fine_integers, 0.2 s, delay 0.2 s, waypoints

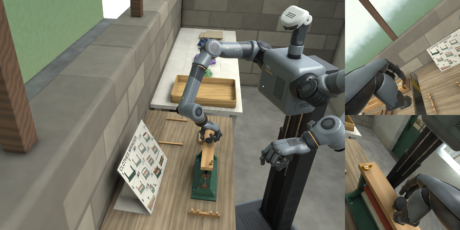R 441 -11 259, 1 0 -100, -100 3 -1, 44, tips 16 16 124, 26 77 125, 6 77 125, -13 40 66. L 443 492 510, 27 -7 -96, -93 23 -28, 26, tips 16 -18 124, 26 -75 125, 6 -44 75, -13 -40 67. Base. Camera 1028 1175 1225, -26 -80 -53, -95 30 2
44085,-1102,25900,-21887,22481,-109,4436,1647,1592,12350,2627,7689,12468,560,7668,12458,-1313,4047,6645,44316,49213,51043,-18127,23222,-3350,2551,1645,-1771,12386,2614,-7549,12465,560,-4396,7458,-1311,-4025,6656,0,0,0

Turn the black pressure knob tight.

44111,-987,25987,-21839,22562,-235,1675,1756,3142,12089,2560,6692,12302,560,6711,12294,-1313,4047,6445,44284,49311,51068,-18271,23071,-3301,2545,1539,-1717,12346,2593,-7541,12450,560,-4397,7468,-1330,-4023,6666,-3,-2,-2
